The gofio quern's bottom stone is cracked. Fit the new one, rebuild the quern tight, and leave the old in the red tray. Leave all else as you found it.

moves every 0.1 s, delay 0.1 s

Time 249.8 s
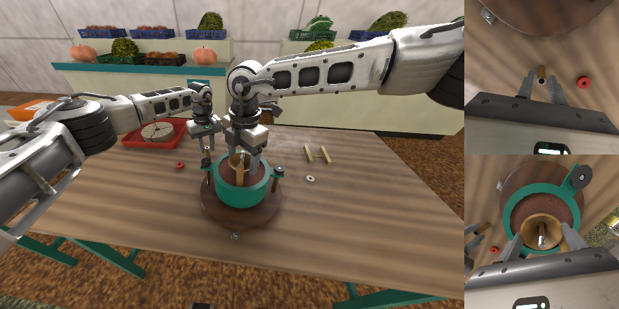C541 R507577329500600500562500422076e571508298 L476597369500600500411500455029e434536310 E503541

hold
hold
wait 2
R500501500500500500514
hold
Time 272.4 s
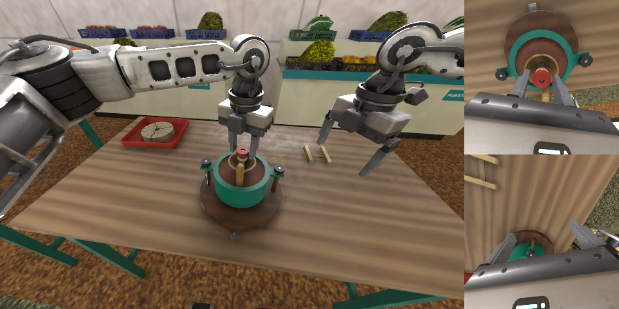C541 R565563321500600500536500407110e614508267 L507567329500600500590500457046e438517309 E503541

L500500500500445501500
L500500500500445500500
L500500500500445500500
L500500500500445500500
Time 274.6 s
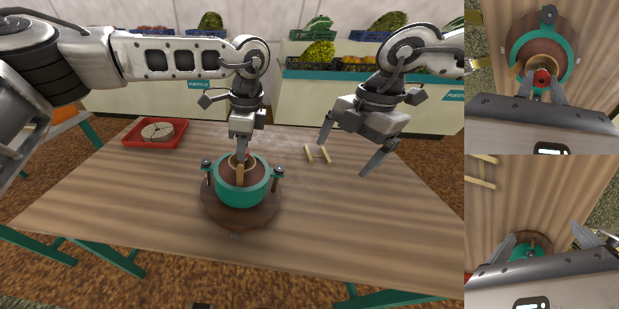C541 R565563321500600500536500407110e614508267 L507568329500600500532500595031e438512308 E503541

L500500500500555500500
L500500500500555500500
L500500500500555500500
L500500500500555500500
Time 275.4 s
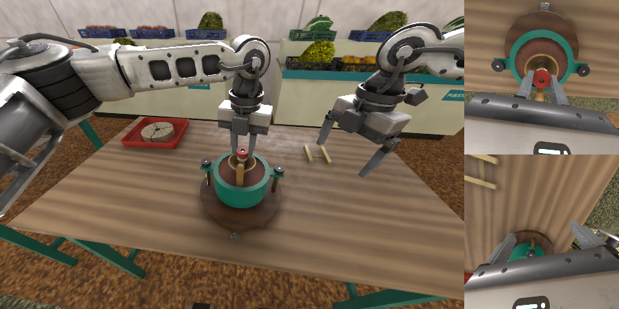C541 R565563321500600500536500407110e614508267 L507568329500600500592500460031e438518309 E503541

L500500500500555500500
L500500500500555500500
L499500500500555500500
L499500500500555500500
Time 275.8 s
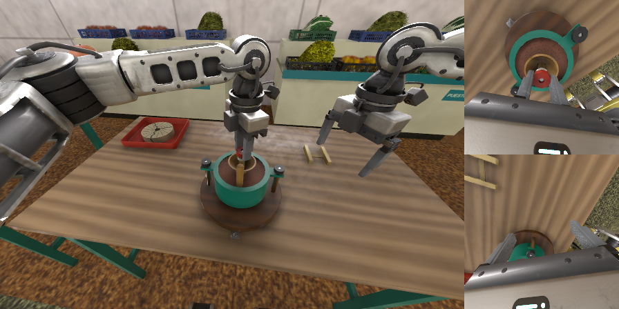C541 R565563321500600500536500407110e614508267 L507568329500600500533500406031e438520310 E503541

L499500500500555500500
L499500500500555500500e500500500
L500500500500555500500
L500500501500555500500
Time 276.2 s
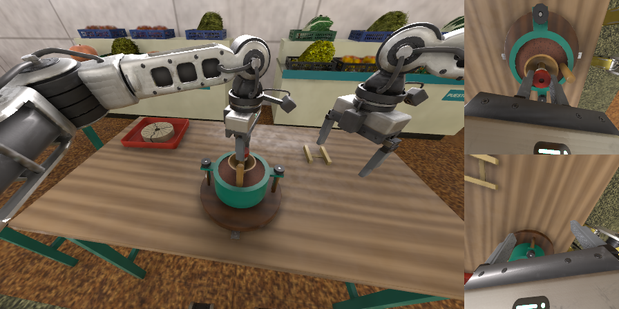C541 R565563321500600500536500407110e614508267 L507568329500600500453500412031e438521310 E503541

L500500501500555500500
L499500501500555500500
L499500501500556500500
L500500501500555500500
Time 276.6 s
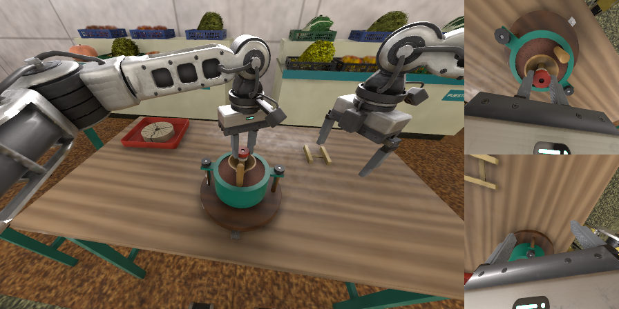C541 R565563321500600500536500407110e614508267 L507568329500600500403500475031e438522310 E503541

L500500501500555500500
L500500501500555500500
L500500501500555500500
L500500501500552500500
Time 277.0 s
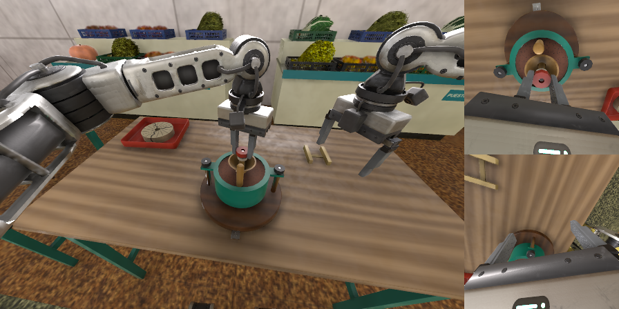C541 R565563321500600500536500407110e614508267 L507568329500600500416500554031e438524310 E503541

L500500501500537500500
L500500501500520500514
L500500501500508500500
hold
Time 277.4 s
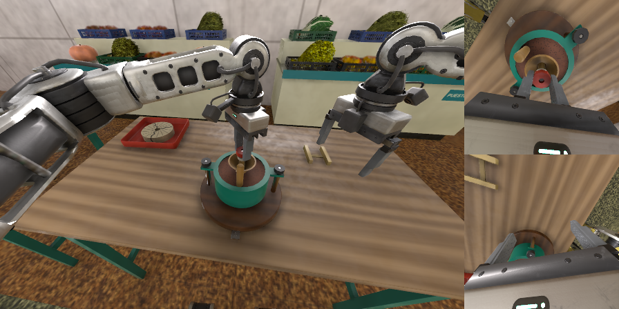C541 R565563321500600500536500407110e614508267 L507568329500600500458500591031e438525311 E503541

hold
hold
hold
L500500499500496500500
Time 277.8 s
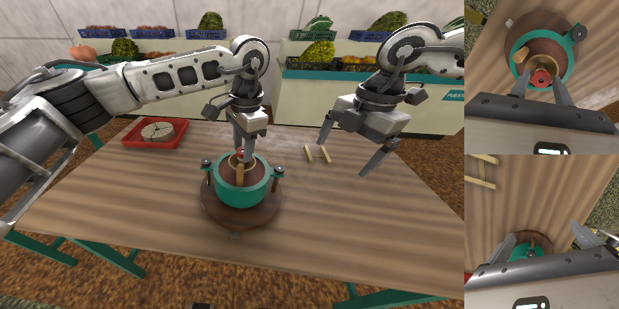C541 R565563321500600500536500407110e614508267 L507568329500600500459500591045e438525311 E503541

L500500499500477500500
L500500500500456500500
L500500500500447500500
L500500500500445500500
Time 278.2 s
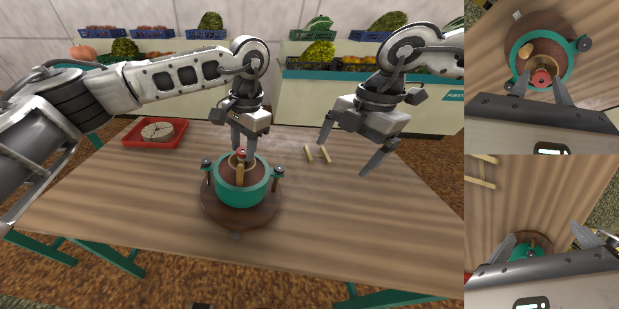C541 R565563321500600500536500407110e614508267 L507568329500600500431500573045e438524310 E503541

L500500500500445500500
L500500500500445500500e499493499
L500500500499445500500
L500499500500445500500
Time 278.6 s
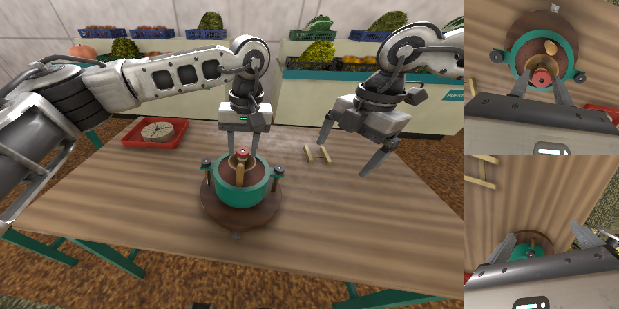C541 R565563321500600500536500407110e614508267 L507568329500600500400500499045e438523310 E503541

L500500500500445500500
L500500500500445500500
L500500500500445500500
L500500500500445500500
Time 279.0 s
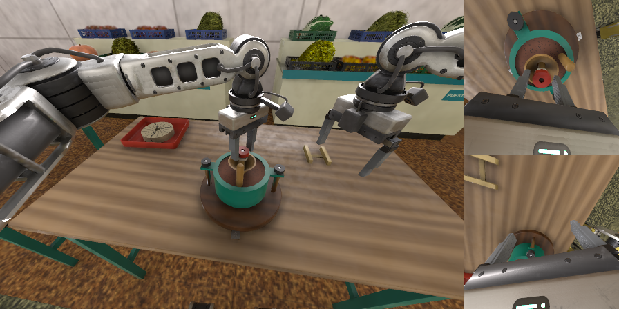C541 R565563321500600500536500407110e614508267 L507568329500600500433500426045e438521310 E503541

L500500500500445500500
L500500500500444500500
L500500500500444500500
L500500500500445500500
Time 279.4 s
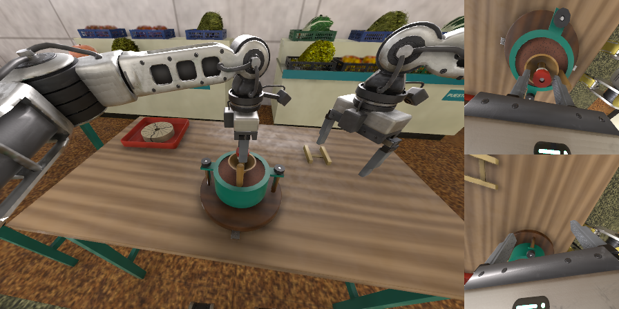C541 R565563321500600500536500407110e614508267 L507568329500600500509500400045e438520310 E503541

L500500500500445500500
L500500500500445500500
L500500500500445500500
L500500500500445500500
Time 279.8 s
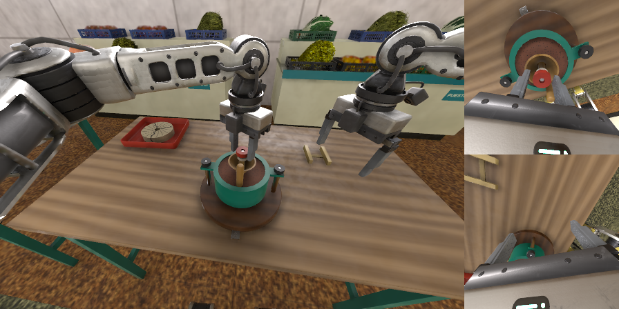C541 R565563321500600500536500407110e614508267 L507568329500600500579500439045e438518309 E503541

L500500500500445500500
L500500500500445500500
L500500500500445500500
L500500500500445501500e501490498
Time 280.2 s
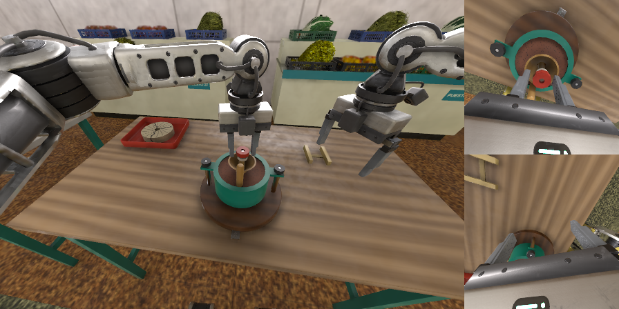C541 R565563321500600500536500407110e614508267 L507568329500600500599500517045e437516309 E503541

L500500500499445500500
L501500500500445500500
L500500500500445500500
L500500499500448500500
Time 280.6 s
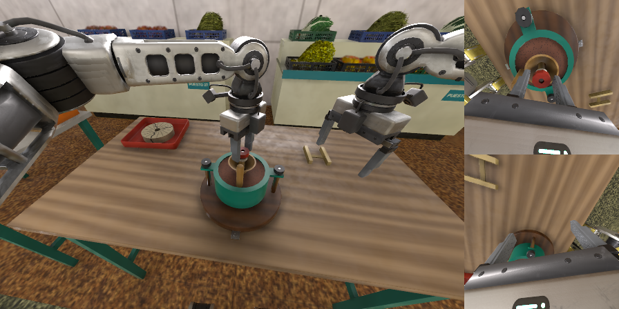C541 R565564321500600500536500407110e614508267 L507568329500600500554500584045e438513308 E503541

L500500500500463500500
L500500500500481500500
L500500500500493500500
hold
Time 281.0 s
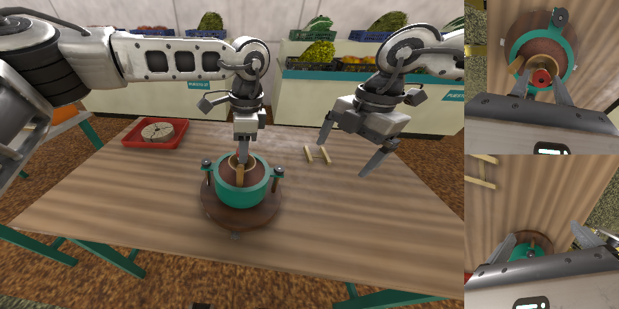C541 R565564321500600500536500407110e614508267 L507568329500600500502500600045e438511308 E503541

hold
L500500500500500500460
L500500500500500500460
L500500500500500500463
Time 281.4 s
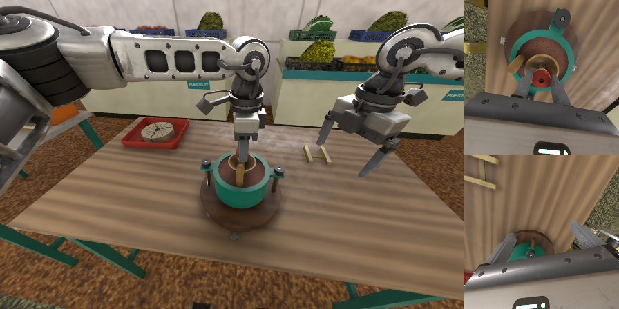C541 R565564321500600500536500407110e614508267 L507568329500600500500500600034e438511308 E503541

hold
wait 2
L500500500500523500500
L500500500500546500500
L500500500500554500500
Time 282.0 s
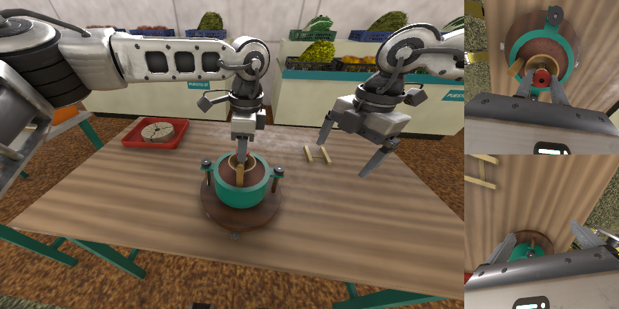C541 R565564321500600500536500407110e614508267 L507568329500600500523500597034e438512308 E503541

L500500500500555500500
L500500500500555500500
L500500500500555500500
L500500500500555500500
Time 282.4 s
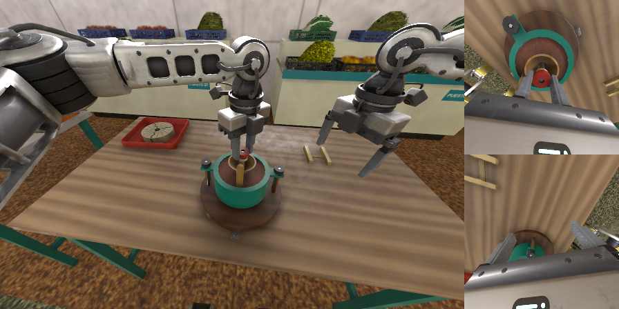C541 R565564321500600500536500407110e614508267 L507568329500600500587500550034e438515309 E503541

L500500500500555500500
L500500500500555500500
L500500500500556500500
L500500500500556500500
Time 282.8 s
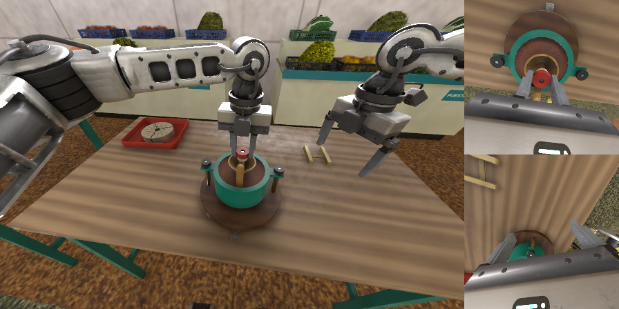C541 R565564321500600500536500407110e614508267 L507568329500600500595500470034e438518309 E503541

L500500500500555500500
L500500500500555500500
L500500500500555500500
L500500500500555500500
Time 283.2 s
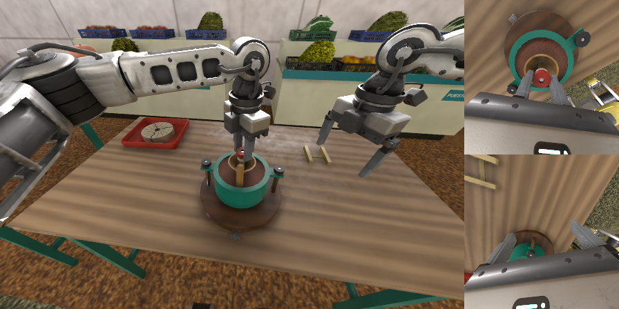C541 R565564321500600500536500407110e614508267 L507568329500600500542500409034e438520310 E503541

L500500500500555500500
L499500500500555500500
L499500500500555500500
L500500500500555500500
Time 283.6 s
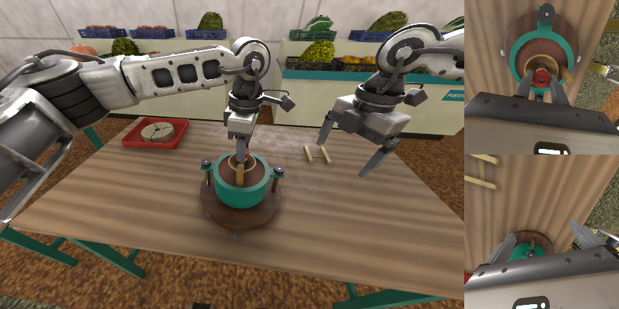C541 R565564321500600500536500407110e614508267 L507568329500600500462500407034e438522310 E503541

L500500500500555500500
L500500501500556500500
L500500501500556500500
L500500501500555500500
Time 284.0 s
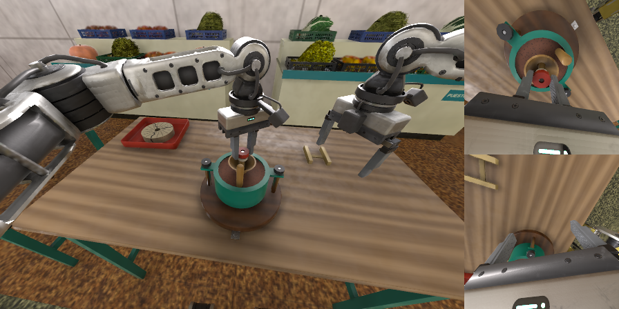C541 R565564321500600500536500407110e614508268 L507568329500600500406500466034e438523310 E503541

L500500501500555500500
L500500501500555500500
L500500501500555500500
L500500501500555500500
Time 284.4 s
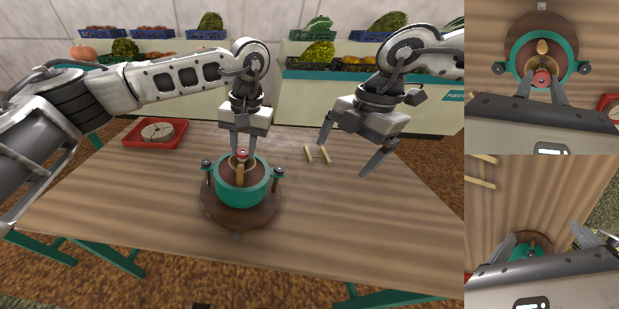C541 R565564321500600500536500407110e614508268 L507568329500600500411500545034e438525311 E503541

L500500501500552500500
L500500501500537500500
L500500500500519500512
L500500500500507500500
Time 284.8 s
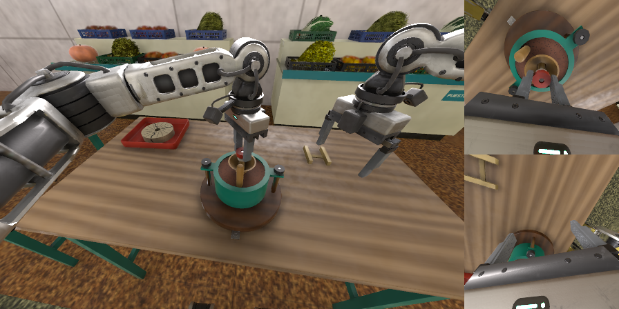C541 R565564321500600500536500407110e614508268 L507568329500600500453500588034e438526311 E503541

hold
hold
hold
hold
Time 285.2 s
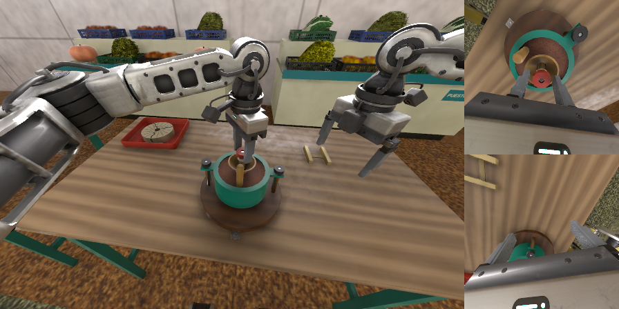C541 R565564321500600500536500407110e614508267 L507568329500600500459500591046e438526311 E503541

L500500500500497500500
L500500500500478500500
L500500500500457500500e499494499
L500500500500447500500
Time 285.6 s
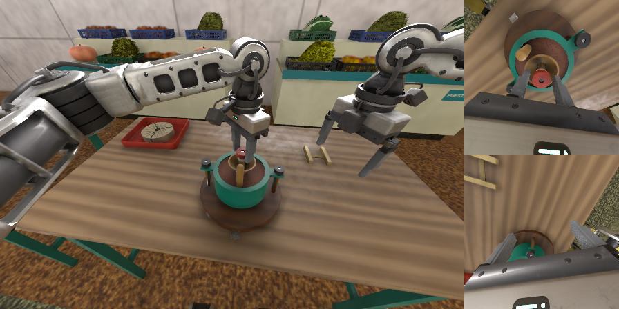C541 R565564321500600500536500407110e614508267 L507568329500600500439500579046e438525311 E503541

L500499501500445500500
L500500500499444500500
L500500500500445500500
L500500500500445500500
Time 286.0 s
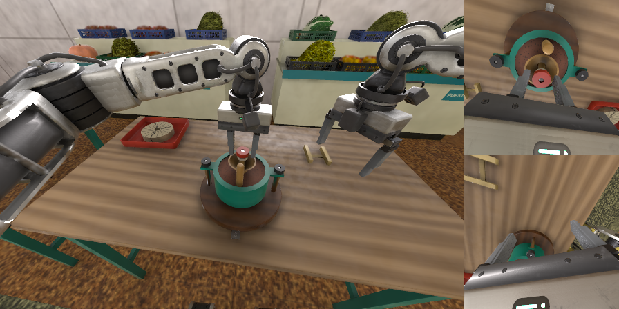C541 R565563321500600500536500407110e614508267 L507568329500600500400500509046e438523310 E503541

L500500500500445500500
L500500500500445500500
L500500500500445500500
L500500500500445500500
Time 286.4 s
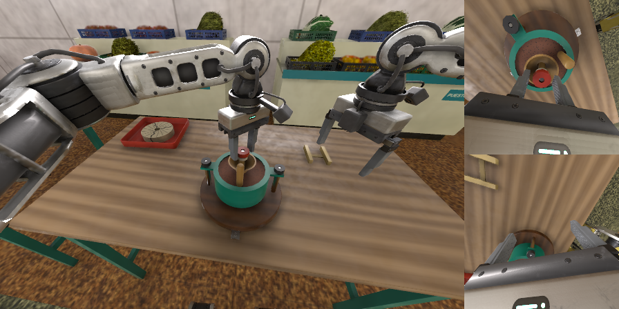C541 R565563321500600500536500407110e614508267 L507568329500600500425500433046e438522310 E503541

L500500500500445500500
L500500500500445500500
L500500500500445500500
L500500500500445500500
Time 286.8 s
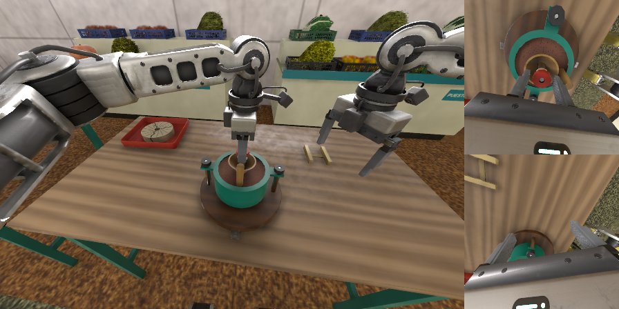C541 R565563321500600500536500407110e614508267 L507568329500600500498500400046e438521310 E503541

L500500500500445500500
L500500500500445500500
L500500500500445500500
L500500500500445500500
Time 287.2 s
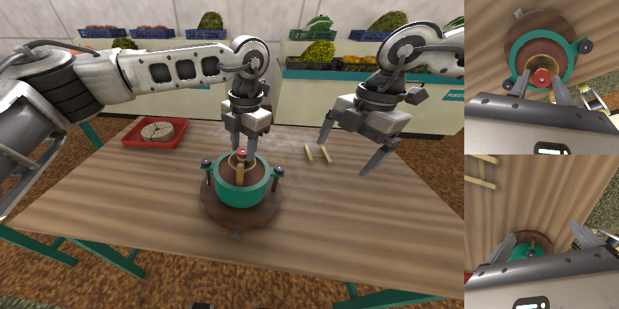C541 R565563321500600500536500407110e614508267 L507568329500600500572500431046e438519310 E503541

L500500500500445501500
L500500500500445501500
L500500500500445500500e501492499
L500500500500444500500
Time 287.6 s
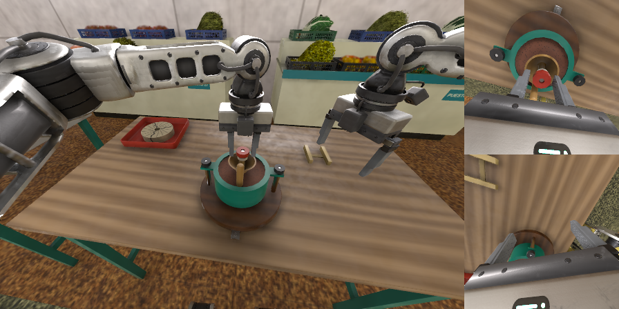C541 R565563321500600500536500407110e614508267 L507568329500600500600500506046e438517309 E503541

L500500500500444500500
L501500499500445500500
L500500500500445500500
L500500500500445500500
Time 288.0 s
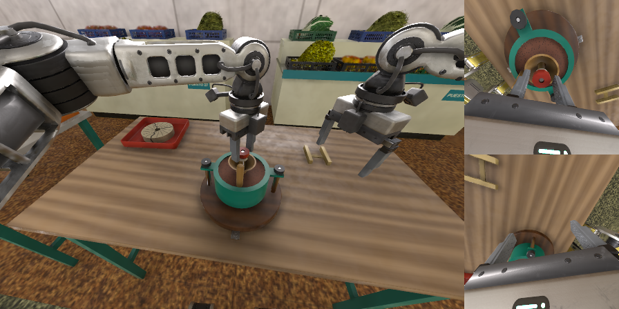C541 R565564321500600500536500407110e614508267 L507568329500600500563500578046e438514309 E503541

L500500500500448500500
L500500500500464500500
L500500500500481500500
L500500500500492500500
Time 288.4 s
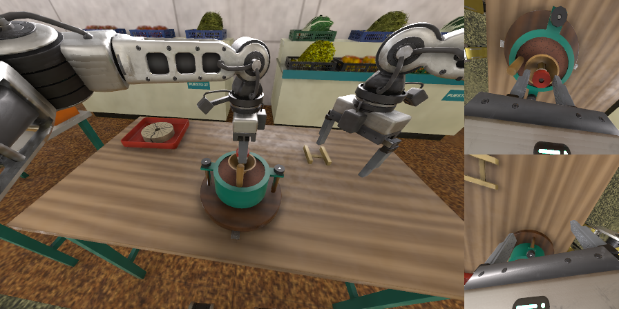C541 R565564321500600500536500407110e614508267 L507568329500600500504500600046e438512308 E503541

hold
hold
L500500500500501500460
L500500500500500500460
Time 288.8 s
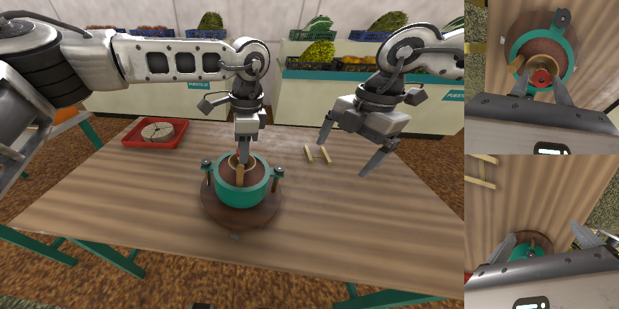C541 R565564321500600500536500407110e614508267 L507568329500600500500500600045e438512308 E503541

L500500500500500500468
hold
hold
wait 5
L500500500500522500500
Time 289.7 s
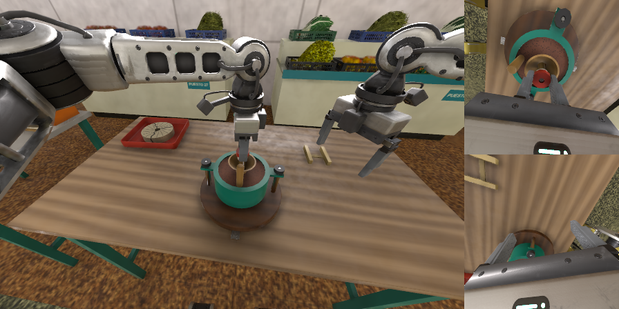C541 R565563321500600500536500407110e614508267 L507568329500600500500500600032e438512308 E503541

L500500500500545500500
L500500500500553500500
L500500500500553500500
L500500500500553500500
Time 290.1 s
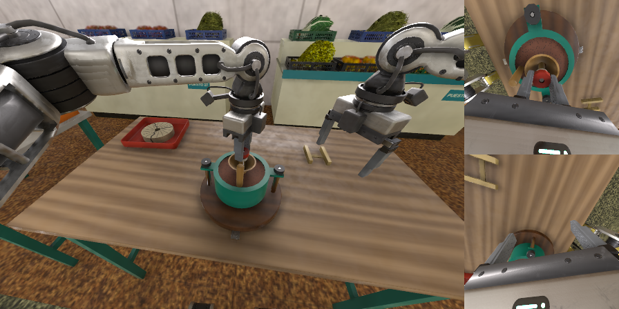C541 R565563321500600500536500407110e614508267 L507568329500600500558500581032e438514309 E503541

L500500500500554500500
L500500500500554500500
L500500500500553500500
L500500500500553500500
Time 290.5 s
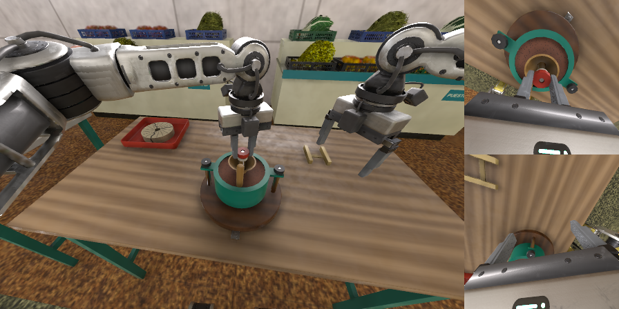C541 R565563321500600500536500407110e614508267 L507568329500600500599500515032e438517309 E503541

L500500500500554500500
L500500500500554500500
L500500500500553500500
L500500500500553500500
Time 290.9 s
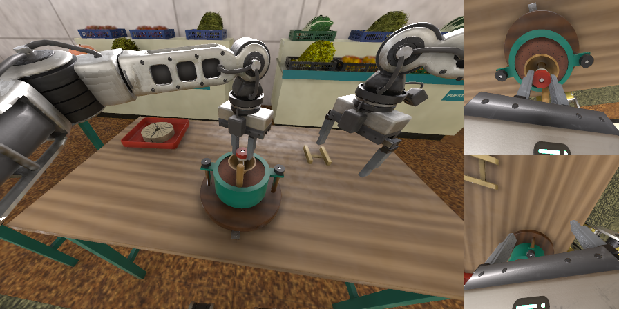C541 R565563321500600500536500407110e614508267 L507569329500600500585500447032e438519310 E503541

L500500500500554500500
L500500500500554500500
L500500500500554500500
L500500500500553500500e500500500
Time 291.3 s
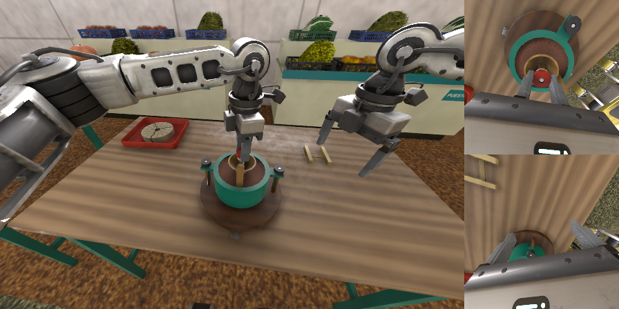C541 R565563321500600500536500407110e614508267 L507569329500600500511500401032e438521310 E503541

L500500500500553500500
L500500500500554500500
L500500500500554500500
L500500500500553500500
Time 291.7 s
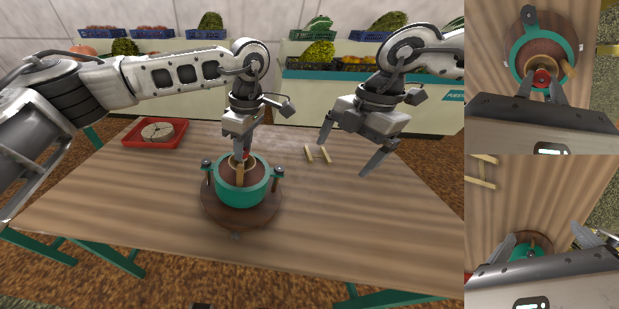C541 R565563321500600500536500407110e614508267 L507569329500600500436500423032e438522310 E503541

L500500500500553500500
L500500500500554500500
L500500500500554500500
L500500500500554500500
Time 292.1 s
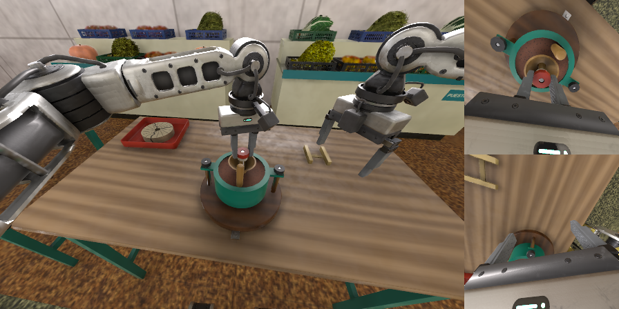C541 R565563321500600500536500407110e614508267 L507569329500600500400500492032e438523310 E503541

L500500500500553500500
L500500500500553500500
L500500500500550500500
L500500500500533500500
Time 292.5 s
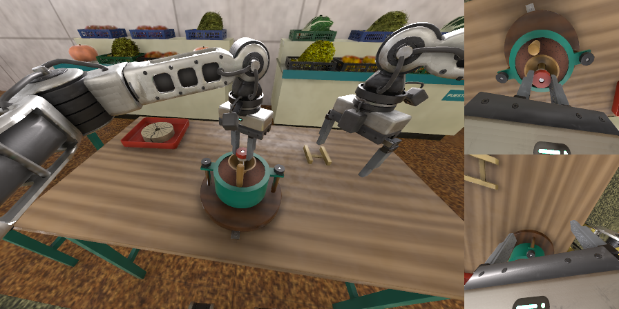C541 R565563321500600500536500407110e614508267 L507569329500600500423500564032e438525310 E503541

hold
hold
hold
L500500500500503500514
hold
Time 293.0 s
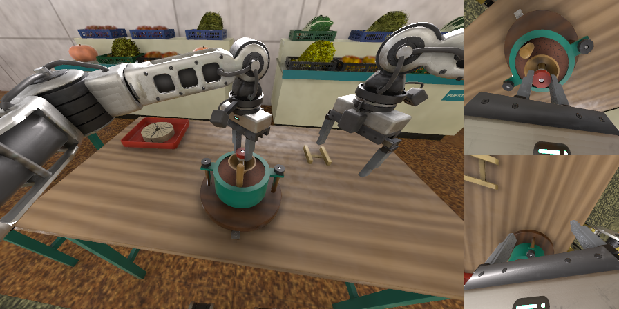C541 R565563321500600500536500407110e614508267 L507569329500600500436500577032e438525311 E503541

hold
hold
L500495500500499500500
L500487500500496500500
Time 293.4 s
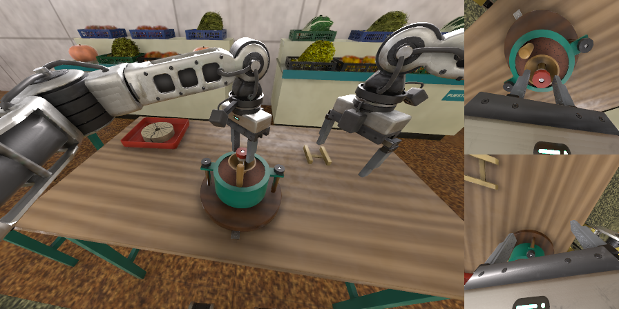C541 R565563321500600500536500407110e614508267 L507569329500600500438500578046e438525311 E503541

L498479501500493500500
L494474501500490500500
L485477502500488500500e488482496
L473487503500487500500e477482494
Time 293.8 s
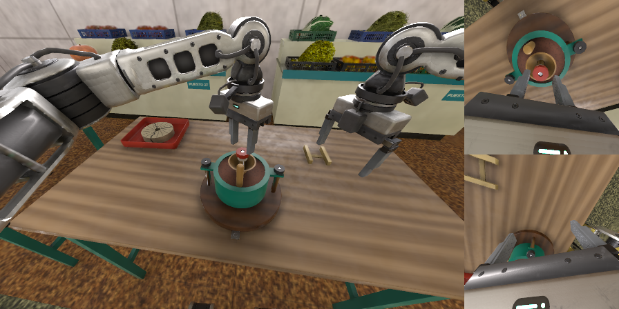C541 R565563321500600500536500407110e614508267 L506560329500600500430500572046e438521310 E503541

L461497505500486500540e465491492
L452502507500485500540e458500490
L448504507500484500540
L447505507500483500526
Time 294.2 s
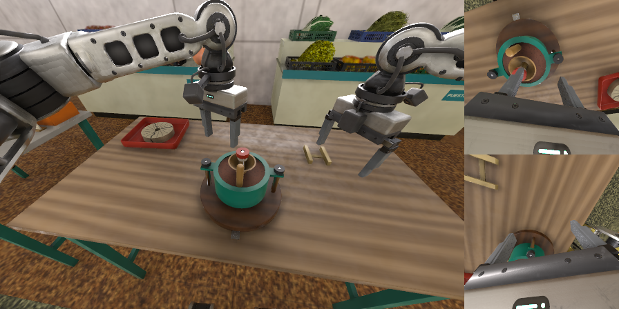C541 R565564321500600500536500407110e614508267 L490558331500600500417500556084e424517307 E503541

L447505507499483500500
L447504507499484501500
L449504507500485501500
L453504506500485500500
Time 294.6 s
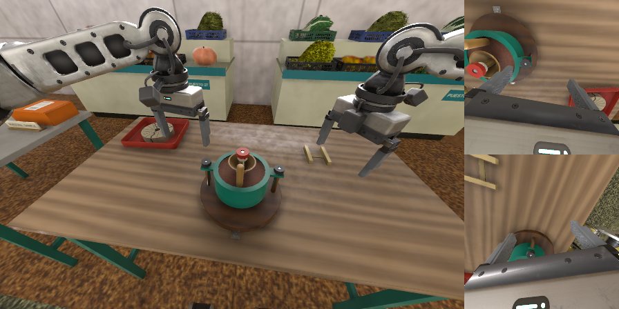C541 R565564321500600500536500407110e614508267 L467560335500600500406500533110e406520299 E503541

L461503505500488500500
L473502504500492500500
L485501502500495501500
hold
